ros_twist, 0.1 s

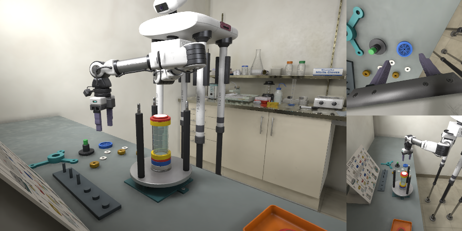R 628 11 93, 0 0 -100, -89 -45 0, 72. Base. Camera 1073 735 302, -76 -62 -20, -63 78 0

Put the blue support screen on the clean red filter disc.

twist: {linear: {x: 0.002, y: -0.005, z: -0.131}, angular: {x: 0.00, y: 0.00, z: 0.00}}
gripper: {position: 0.072}
cmd_vel: {linear: {x: 0.000, y: 0.000}, angular: {z: 0.00}}
